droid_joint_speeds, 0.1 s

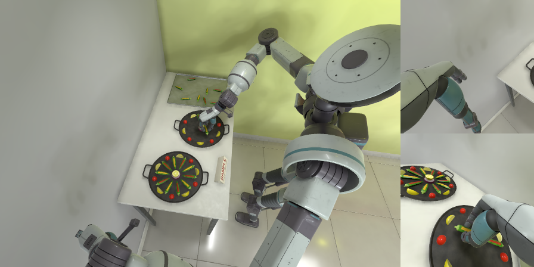R joints 104 54 -114 130 35 -48 75, 540 -82 934, -4 11 -99, 90 44 1, 4, tips 21 39 153, 24 73 155, 9 54 86. L joints 35 65 11 95 65 -84 0, 638 659 1149, 0 0 -100, -100 0 0, 119, tips 21 13 152, 30 -130 154, 6 -130 154. Torso joints 522. Base. Camera 333 611 1925, 19 -54 -82, -93 -37 3

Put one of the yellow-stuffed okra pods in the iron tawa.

[-0.15, -0.18, 0.01, -0.03, -0.28, -0.09, 0.20, 1.00, 0.000, 0.000, 0.000, 0.000, 0.000, 0.000, 0.000, 0.000, 0.000, -0.01, 0.00, 0.01, 0.01, 0.00, 0.00, 0.01, 0.00, 0.000, 0.000, 0.000, 0.000, 0.000, 0.000, 0.000, 0.000, 0.000, 0.002, 0.000, 0.000, 0.00]
